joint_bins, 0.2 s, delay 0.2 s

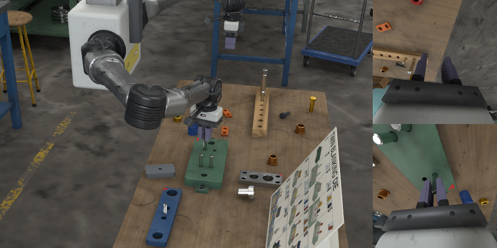R joints 93 59 -106 130 83 -79 -4, 394 -249 83, 1 0 -100, -97 26 -1, 11. L joints 100 61 -91 123 98 -94 62, 425 276 208, 0 0 -100, 0 100 0, 34. Torso joints 309. Base. Camera 547 -1825 1003, -12 87 -49, 99 15 3

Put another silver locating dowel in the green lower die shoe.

130 127 129 126 129 126 125 0 128 128 128 127 128 128 128 91 128 128 128 128
